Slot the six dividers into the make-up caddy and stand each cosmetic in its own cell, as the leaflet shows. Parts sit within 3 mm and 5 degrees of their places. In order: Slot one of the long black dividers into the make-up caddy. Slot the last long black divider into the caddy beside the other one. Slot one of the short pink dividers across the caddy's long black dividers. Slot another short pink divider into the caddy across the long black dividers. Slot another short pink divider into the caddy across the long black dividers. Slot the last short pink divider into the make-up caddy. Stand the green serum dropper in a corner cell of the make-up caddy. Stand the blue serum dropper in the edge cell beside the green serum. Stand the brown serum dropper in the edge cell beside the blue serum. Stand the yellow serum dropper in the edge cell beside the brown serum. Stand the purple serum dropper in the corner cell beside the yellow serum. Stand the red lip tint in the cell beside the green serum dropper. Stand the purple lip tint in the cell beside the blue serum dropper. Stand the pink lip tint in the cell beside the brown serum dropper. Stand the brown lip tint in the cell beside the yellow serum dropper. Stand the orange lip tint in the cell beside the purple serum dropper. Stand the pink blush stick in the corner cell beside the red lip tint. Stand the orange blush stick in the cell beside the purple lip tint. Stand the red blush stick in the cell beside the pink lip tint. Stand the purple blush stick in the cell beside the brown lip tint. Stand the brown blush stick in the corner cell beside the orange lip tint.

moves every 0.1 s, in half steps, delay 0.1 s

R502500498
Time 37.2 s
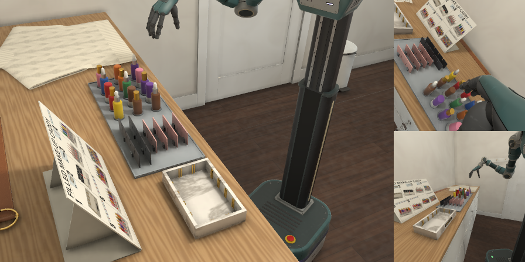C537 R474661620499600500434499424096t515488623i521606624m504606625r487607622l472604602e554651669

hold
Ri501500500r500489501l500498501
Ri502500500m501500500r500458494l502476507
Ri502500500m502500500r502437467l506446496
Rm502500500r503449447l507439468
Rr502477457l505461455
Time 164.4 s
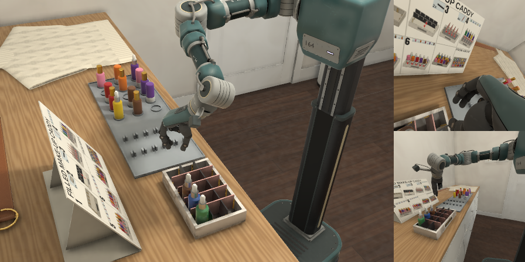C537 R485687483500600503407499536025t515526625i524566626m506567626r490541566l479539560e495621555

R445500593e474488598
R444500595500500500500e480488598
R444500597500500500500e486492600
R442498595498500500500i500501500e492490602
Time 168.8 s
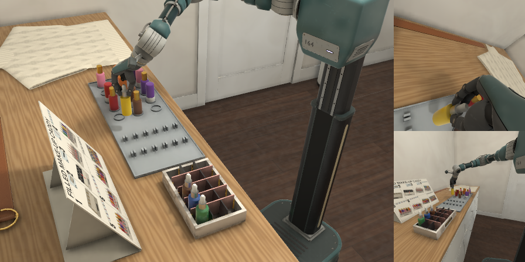C537 R444690550501600499406501535013t515534624i524562625m506561625r490541557l479541552e497617614

R566498403
R566498403
R564500405
R564500405e483504412
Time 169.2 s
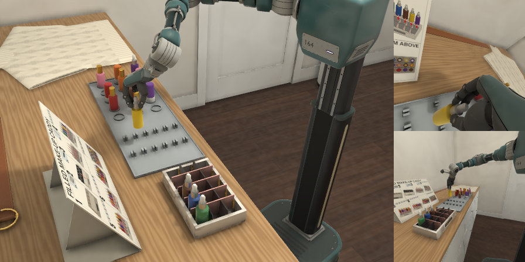C537 R457690531501600499406501535013t515533624i524561625m505561625r490542556l478542551e492619599

R564498405
R564496405
R564496405500500498500
R566500405
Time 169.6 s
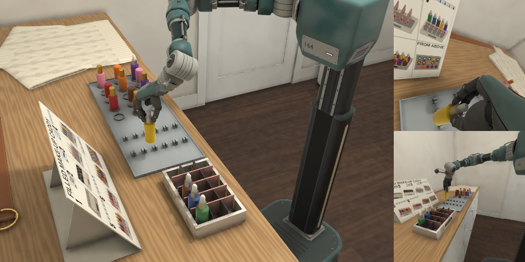C537 R469690511501600500406501535013t515533624i524561625m505561625r490542556l478542551e491620580

R564498403e512510398
R564500403e518508396
R564498403e524508398
R565502407e528512404
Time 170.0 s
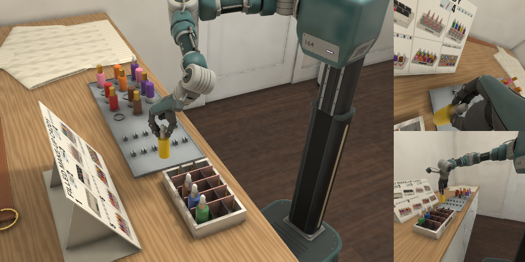C537 R481690491502600500406502535013t515533624i524561625m505561625r490542556l478542551e494622560

R559500415e531508410
R549510431
R533510453
hold
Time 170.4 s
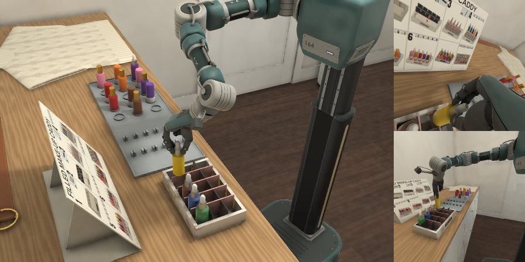C537 R492692475502600500406502535013t515533624i524562625m505561625r490542556l478542551e499624545

R504498496
hold
hold
hold
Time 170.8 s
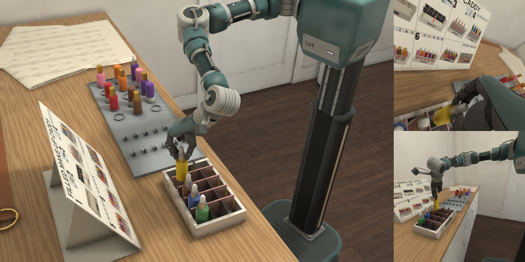C537 R492692474502600500406502535013t515533624i524562625m505561625r490542556l478542551e500625544

hold
R504498498
hold
hold
hold
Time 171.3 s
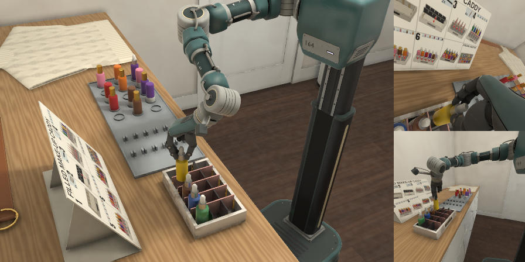C537 R492692474502600500406502535013t515533624i524562625m505561625r490542556l478542551e500625544

R504502498500502502500
R504504498500502504500
R504512498500500504500
R502518500t500514496i499492498r500501499
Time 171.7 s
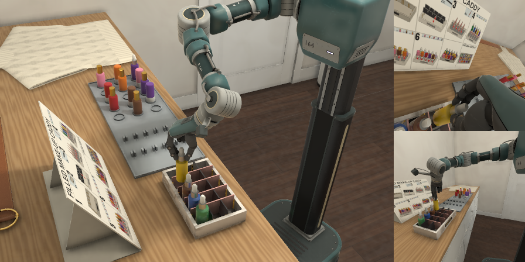C537 R492693473500600499407500536013t515533624i524562625m505561625r490542556l478542551e500625543

R502530500
R502536500
R504544500
R504546502
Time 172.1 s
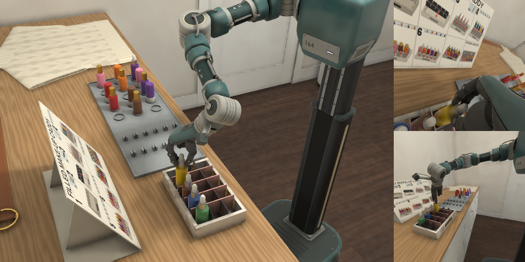C537 R492700473500600499407500536013t513533625i524561626m505561625r490543556l478542551e501630543

R502540502
R502528500
R504518500e504504494
R504512500
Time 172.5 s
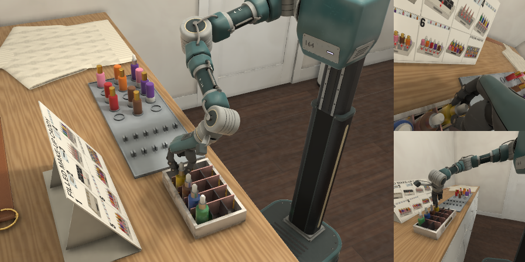C537 R493707474500600500407500536013t513533625i524560626m505561625r490543556l478542551e502633542

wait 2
Rt502511497i499495498m500495499
Rt501504499i499498499m500498499
Rt500499500i500501500m500501500
Rt500499500i500501500
Rt500498500i500502500m500502500
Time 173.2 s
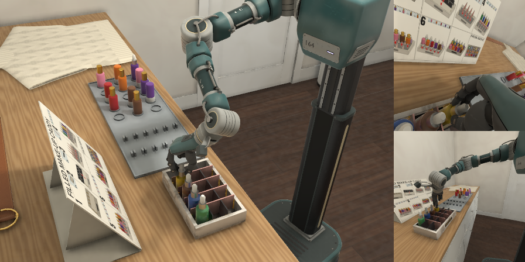C537 R492708474500600499407500536015t513532625i524561625m505563625r490543556l478542551e502633542

Rt500498500i500503500m500502500
Rt501494500i500505500m500505500r500499501l500499501
Rt501496500m500505500r500499502l500500503
Rt502497500m501503500r500498506l500499504
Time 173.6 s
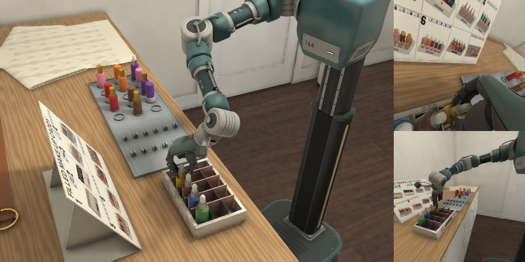C537 R493708474500600499407500536023t513528625i524566625m505566625r490542556l478541551e502633542

Rt501500500m501500500r500499504l501497504
Ri499500500m501498500l501498505
Rr500498503
Rr500498503
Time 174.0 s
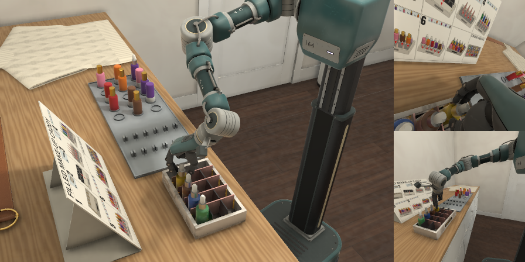C537 R493708474500600499407500536025t514527625i524567625m507567625r490541561l478539557e502633542

Rr500499503l500500502
hold
Rr500501501
R502484500t501500500r500501501
R502456500r500501501
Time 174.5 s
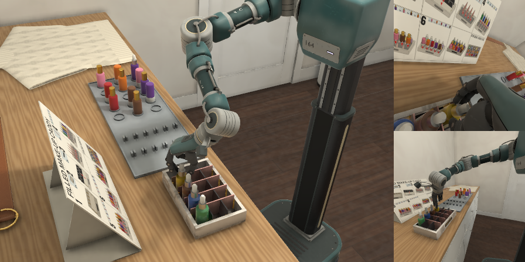C537 R493708474500600499407500536025t514527625i523567625m507566625r490540565l478539560e502633542

R500424504
R500402510r500500501
R491410534e475450536
R481440570e467462565
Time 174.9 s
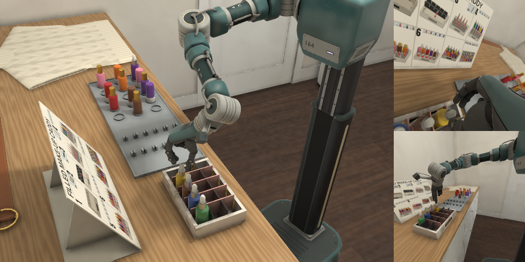C537 R492692475500600499406500535025t515527625i523567625m507566625r490540566l478539560e498624547

R470472600e462474593
R466490611
R466496609
R468500610
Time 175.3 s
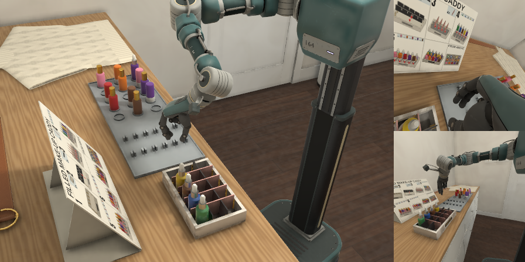C537 R485687495500600499407500536025t515527625i523567625m507566625r490540566l478539560e492620568

R468500608e490492608
R468500610e496484614
R466498609
R468500610
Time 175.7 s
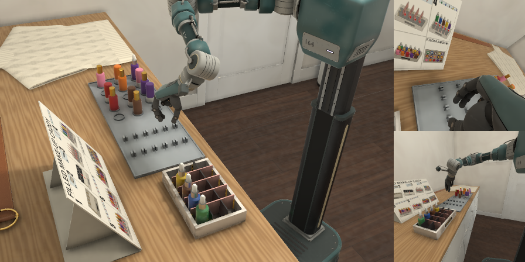C537 R479687517500600499406500535025t515527625i523567625m507566625r490540566l478539560e491618590

R466498609
R468500610
R466498609502500500500m500501500e536492611
R468498610e544492609
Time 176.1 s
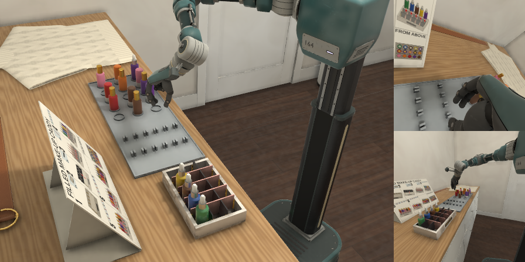C537 R472687539500600499406500535025t515527625i523567625m507566625r490540566l478539560e497617613

R466498609e550492603
R468498610
R466498609500500500500
R466498609
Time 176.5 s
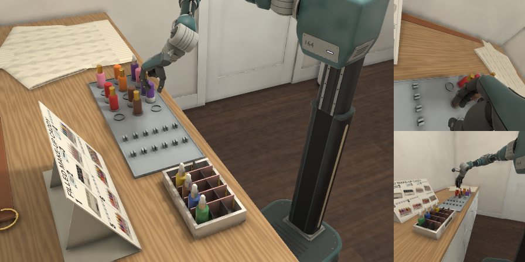C537 R465686561500600500406500535025t515527625i523567625m507567625r490540566l478539560e508616633

R466498609
R466498609
R466498609
R468498610500500500500
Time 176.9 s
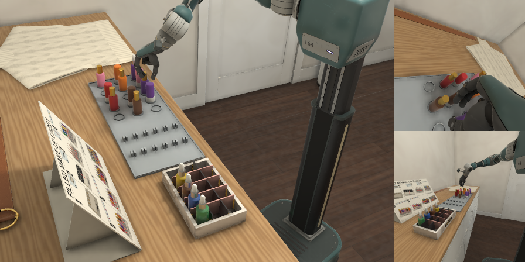C537 R457686584500600499406500535025t515527625i523567625m507567625r490540566l478539560e521616647

R468498610
R466496609e553504537
R466496609e550506529
R466498609e542506523
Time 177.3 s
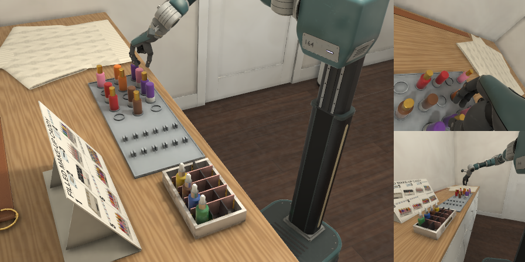C537 R450686606500600499406501535025t515527625i523567625m507567625r490540566l478539560e532616655

R468498610e532498519
R468498608502500500500e524500512
R468502608
R466512605
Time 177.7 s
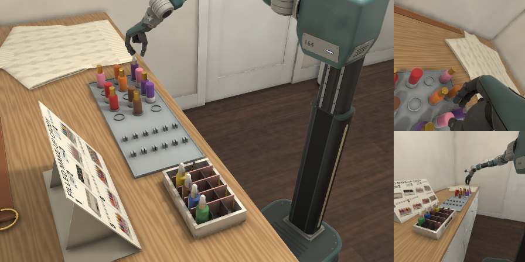C537 R443686628501600500406501535025t515527625i523567625m507567625r490540566l478539560e538616658

R473528592
R481542564
R489540532
R498522510
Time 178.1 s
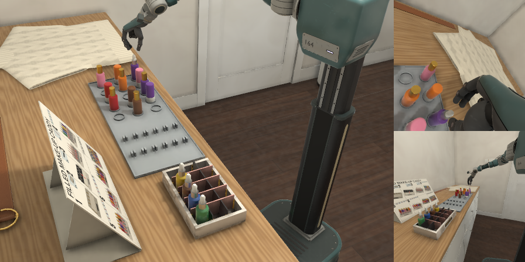C537 R437693645501600500406501535025t515527625i523567625m507567625r490540566l478539560e536616657

hold
hold
hold
R502522500498500500500
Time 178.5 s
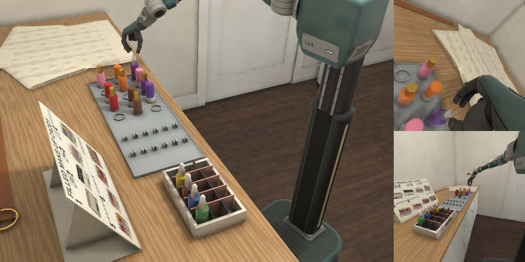C537 R437694646500600500406500535025t515527625i523567625m507567625r490540566l478539560e536616657

R502546500
R502560500
R502554500t500504500i500497500m500497500
R502536498t500506500i500495500m500495500
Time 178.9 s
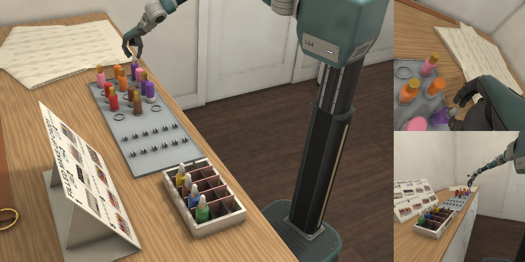C537 R437703646501600499406501535025t515527625i523567625m507567625r490540566l478539560e532616654

R504518498i500495500m500495500
Rt500506500i500495500m500495500
Rt500501500i500494500m500495500
Rt500505498i500498499m500498499
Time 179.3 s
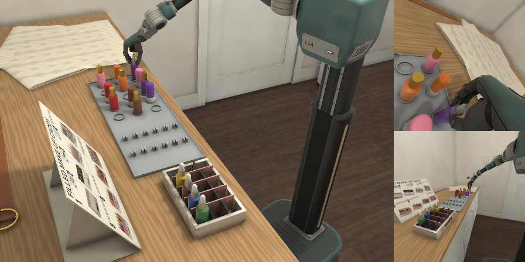C537 R437707646500600499406501535016t515531625i524562626m507562626r490540566l478539560e530616654

Rt501511496i499496498m499497498r500500498l501500498
Rt501517494i499495497m499495497r500500497
R502486498l501500497
R504462498t501514496i499493498m500493497r500500497e518504508
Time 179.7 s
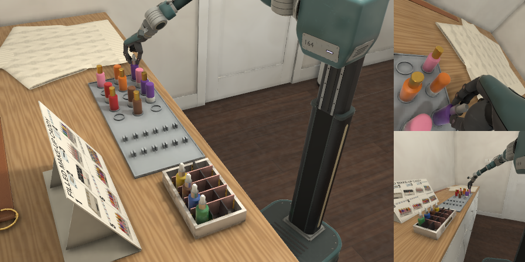C537 R437707646501600499406501535013t515533624i524562625m506562625r490540564l479539558e531616654

R504430498r500500497l501500497
R506402494r500500497
R512394476
R521404446r500500497l500500498
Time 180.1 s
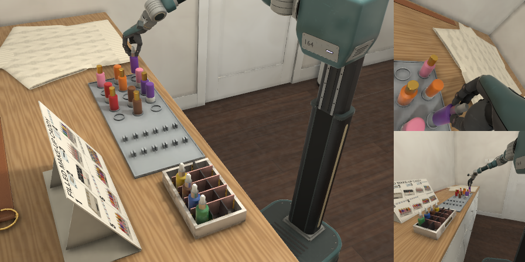C537 R437692646500600499406500535013t515533624i524561625m506562625r490540561l479539555e538616658

R527428416
R532454398e498504498
R536474387r500501498l500501498e488506494
R538488385
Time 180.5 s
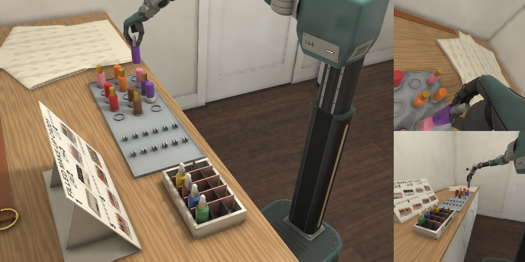C537 R443679629500600500406500535013t515533624i524561625m506562625r490540558l479539553e539616658

R538494383
R538498385r499501499l500501499
R538498383
R540500385
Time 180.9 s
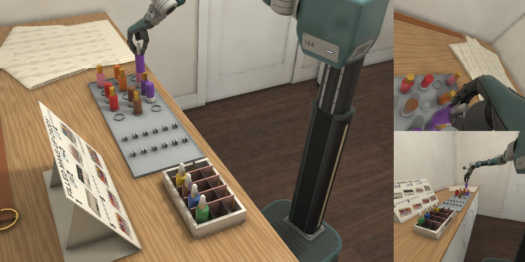C537 R450678606500600499406500535013t515533624i524561625m506562625r490541557l478541551e531616654

R540500385r500502500l500501500
R540498385
R538498383
R538498385
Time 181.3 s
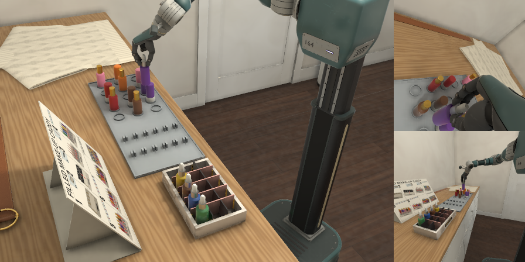C537 R457678582500600499406501535013t515533624i524561625m506562625r490543556l478542551e518616644

R540498385
R540498385e431498419
R540498385e433494409
R538498385500502500500e440494403
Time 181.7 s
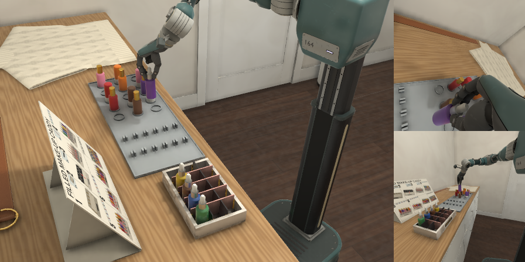C537 R464679559501600499406501535013t515533624i524561625m506562625r490543556l478542551e504615628

R540498385e446500397
R540498385e454504393
R540498385e460500389
R540498387
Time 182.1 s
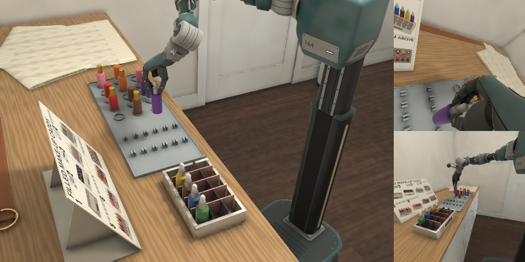C537 R472679536501600500407501536013t515533624i524561625m506562625r490543556l478542551e494616605

R540498387
R540498385
R540502385
R540504387e504506382
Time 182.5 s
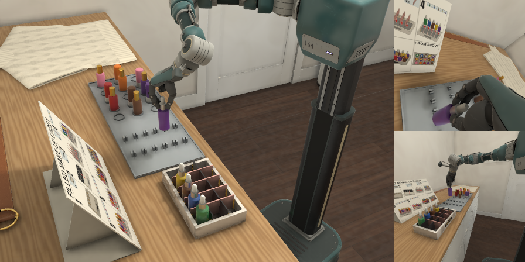C537 R479679512501600500407501536013t515533624i524561625m506562625r490543556l478542551e491617581

R538516389e512510386
R536530393e520518390
R531550412
R523558442
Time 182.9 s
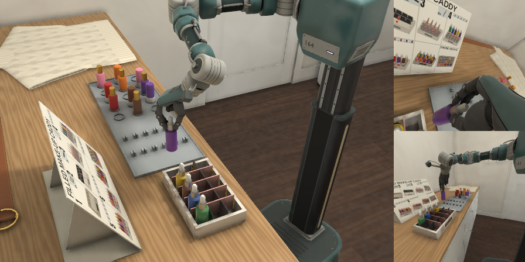C537 R486684490502600500407502536013t515533624i524561625m506562625r490543556l478542551e494621559

R512552472t502513496i498492497r500500499
R506528492
hold
hold
